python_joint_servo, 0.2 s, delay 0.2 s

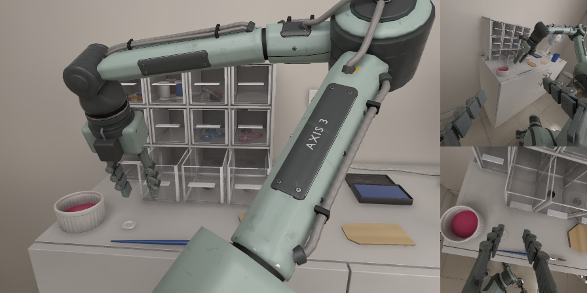R joints -5 126 22 122 104 -81 -93, 461 -367 84, 28 -30 -91, -71 -70 1, 44. L joints 57 30 -12 115 -75 85 12, 465 37 204, 7 -95 -32, -90 -20 40, 116. Torso joints 169. Camera -42 -172 339, 75 -58 -33, -62 -79 -2
right.servo_j([-0.095, 2.201, 0.391, 2.128, 1.810, -1.421, -1.623])
right.gripper.move(0.044)
left.servo_j([1.003, 0.524, -0.205, 2.007, -1.302, 1.488, 0.208])
left.gripper.move(0.116)
torso.move(0.169)

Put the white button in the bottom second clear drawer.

right.servo_j([-0.184, 2.273, 0.450, 2.165, 1.833, -1.351, -1.517])
left.servo_j([1.002, 0.524, -0.204, 2.007, -1.301, 1.488, 0.207])
